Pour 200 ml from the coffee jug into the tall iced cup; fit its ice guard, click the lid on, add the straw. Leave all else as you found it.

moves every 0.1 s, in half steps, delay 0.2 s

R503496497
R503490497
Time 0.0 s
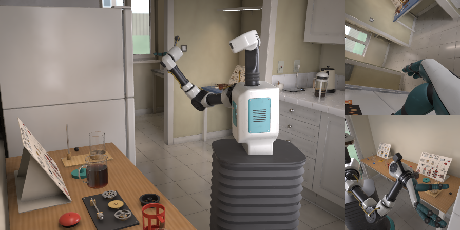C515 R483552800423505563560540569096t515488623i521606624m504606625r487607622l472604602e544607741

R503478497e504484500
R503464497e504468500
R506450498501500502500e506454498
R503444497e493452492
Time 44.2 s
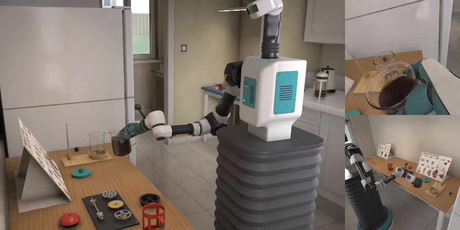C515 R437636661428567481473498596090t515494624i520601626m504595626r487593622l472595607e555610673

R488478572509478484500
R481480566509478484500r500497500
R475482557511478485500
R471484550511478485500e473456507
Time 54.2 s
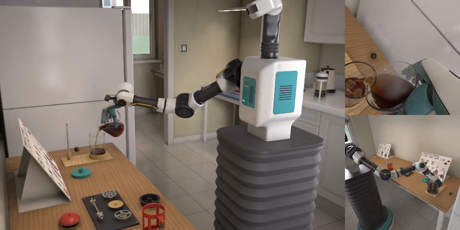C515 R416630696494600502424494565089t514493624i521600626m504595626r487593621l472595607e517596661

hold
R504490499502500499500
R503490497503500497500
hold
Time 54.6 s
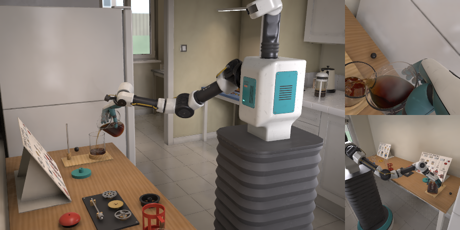C515 R417630696494600502424494565089t514493624i521600626m504595626r487593621l472595607e517596661

hold
hold
R504490499502500499500
hold
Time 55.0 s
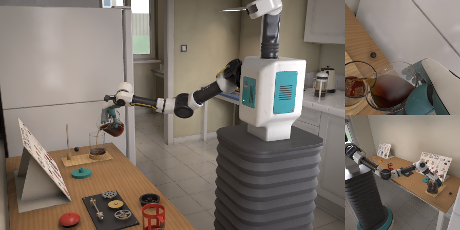C515 R416630696496600503424495565089t514493624i521600626m504595626r487593621l472595607e516596660

R503490497502500499500
hold
R505492496502500499500
R506492498
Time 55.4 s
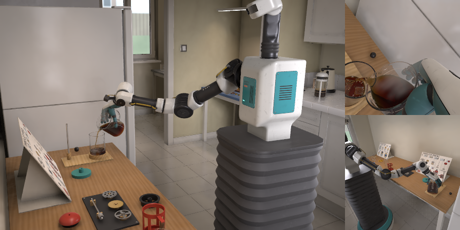C515 R416629696496600504424494565089t514493624i521600626m504595626r487593621l472595607e515596660

R504490499502500499500
R504490499
R503490497502500499500
Rt501536501i500483502r500501500
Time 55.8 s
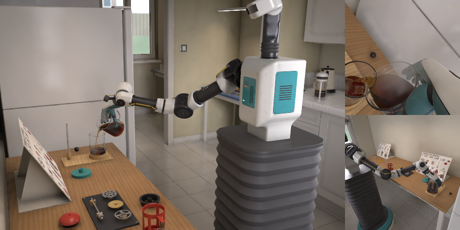C515 R416629696496600505424494565089t514493624i521600626m504595626r487593621l472595607e515596659

R504490499504500499500
hold
Ri499483502r500499500
hold
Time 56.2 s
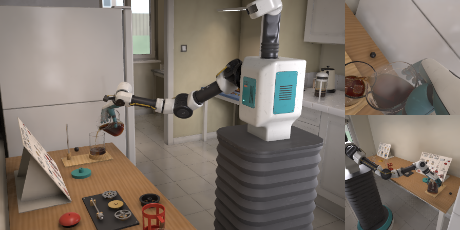C515 R416629696497600506424494565089t514493624i521600626m504595626r487593621l472595607e515596659

R503490497502500499500
hold
hold
R506490498501500497500i500483502r500501500
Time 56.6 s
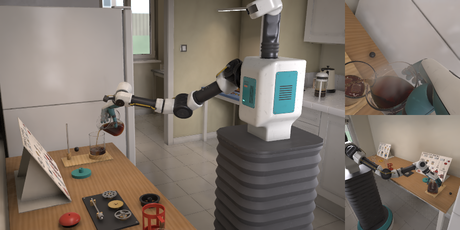C515 R416629696497600506424494565089t514493624i521600626m504595626r487593621l472595607e515596658

hold
R504490499502500499500
R504492499i499483502r500499500
R504492499502500499500
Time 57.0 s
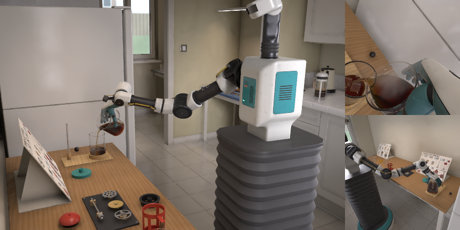C515 R416629696498600506424495565089t514493624i521600626m504595626r487593621l472595607e514596658

hold
R505490496502500499500
R505490496502500499500
hold
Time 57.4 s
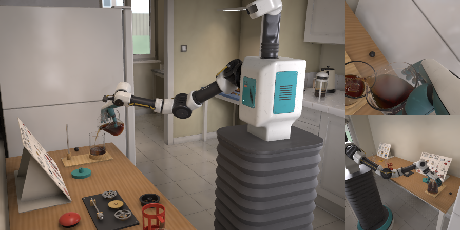C515 R416629696499600507424494565089t514493624i521600626m504595626r487593621l472595607e514596658

R504492499502500499500i500483502r500501500
hold
hold
Ri499483502r500499500
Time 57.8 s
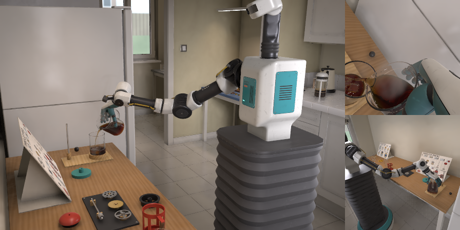C515 R416629696499600508424494565089t514493624i521600626m504595626r487593621l472595607e514596657

hold
hold
hold
hold
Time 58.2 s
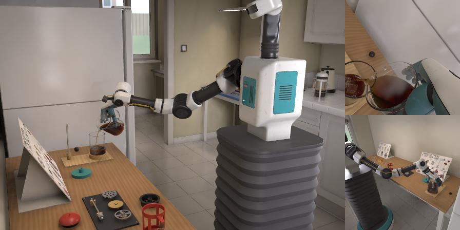C515 R416629696499600508424494565089t514493624i521600626m504595626r487593621l472595607e514596657

R503490497503500497500
R503488497505500496500t502536501i499483502r500501500
hold
R505490496504500499500
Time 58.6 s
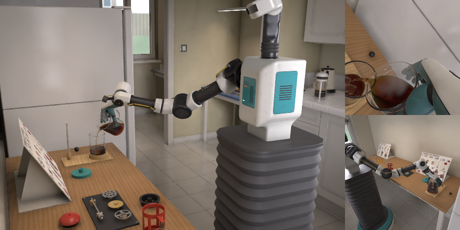C515 R416628696500600509424494565089t514493624i521600626m504595626r487593621l472595607e513596656

Ri500483502r500499500
hold
R504492499502500499500
hold
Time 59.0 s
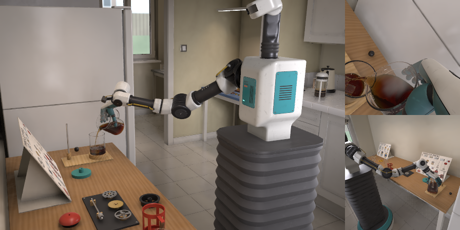C515 R416628695501599510424494565089t514493624i521600626m504595626r487593621l472595607e513596656

hold
R504490499502500499500i499483502r500501500
hold
R504490499501500497500
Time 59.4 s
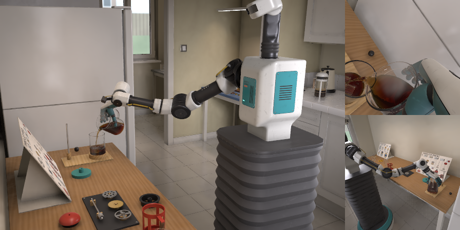C515 R416628695501599511424494565089t514493624i521600626m504595626r487593621l472595607e512596656

Ri499483502r500499500
R503490497502500499500
hold
R503490497502500499500
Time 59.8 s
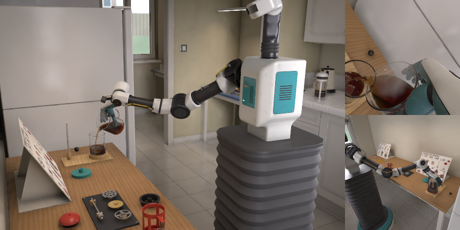C515 R416628695502599511424494565089t514493624i521600626m504595626r487593621l472595607e512595655

Ri500483502r500501500
R506492498502500499500
R506492498
R504492499504500499500i499483502r500499500
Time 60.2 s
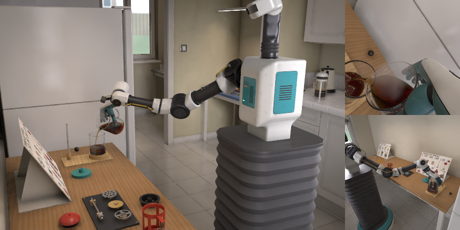C515 R416628695502599512424494565089t514493624i521600626m504595626r487593621l472595607e511595655

R503490497
hold
hold
Ri499483502r500501500
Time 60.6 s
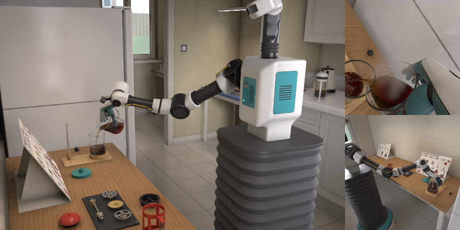C515 R416627695503599513424494565089t514493624i521600626m504595626r487593621l472595607e511595654

R504492499502500499500
hold
R506496500493500505500i500483502r500499500
R510502504485500510500
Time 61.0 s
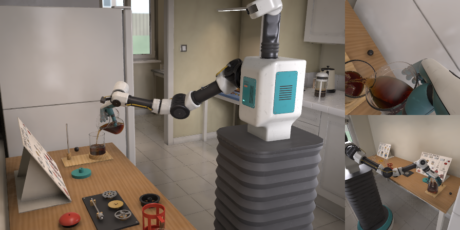C515 R416627695503599514424494564089t514494624i521600626m504595626r487593621l472595607e511595654

R513506510481500516500
R513508510479500517500
R512508508477500518500i499483502r500501500
R511506506477500518500
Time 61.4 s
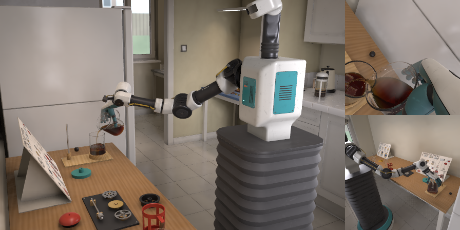C515 R416630696495600504424494565089t514494624i521600626m504595626r487593621l472595607e517596662

R510502504477500518500
R509500505481500516500i499483502r500499500
R508496503488500509500
R506494500495500504500
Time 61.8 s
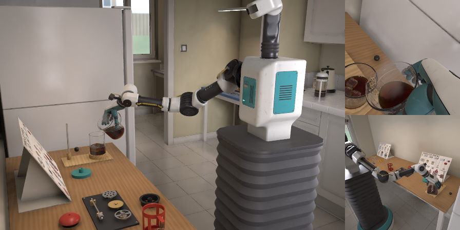C515 R417632697483598487425496566089t513494624i521600626m504595626r487593621l472595607e525595671

hold
hold
hold
hold
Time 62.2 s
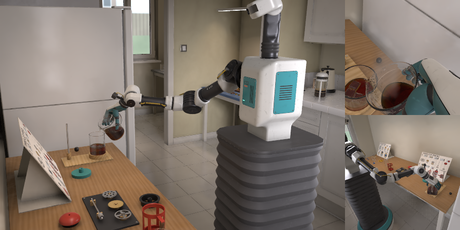C515 R418633697480597484425496566089t513494624i520600626m504595626r487593621l472595607e526594672

hold
hold
hold
hold
